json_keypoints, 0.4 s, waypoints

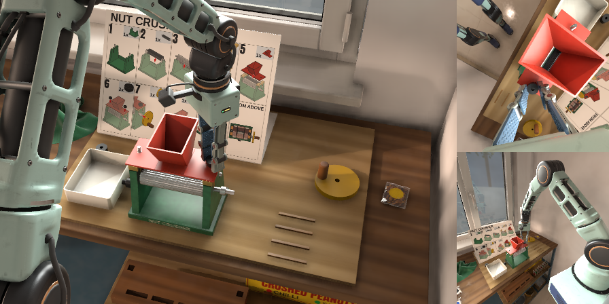R 548 84 182, 0 1 -100, 44 90 0, 26. Base. Camera -100 -344 948, 61 37 -70, 52 -85 0
{"arm": {"points": [548.2, 83.5, 301.6, 537.7, 63.4, 181.5, 558.3, 104.9, 181.7]}, "base": [0.0, 0.0, 0.000]}

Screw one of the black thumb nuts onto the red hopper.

{"arm": {"points": [548.7, 85.3, 302.5, 531.8, 81.1, 182.5, 565.9, 89.0, 182.5]}}
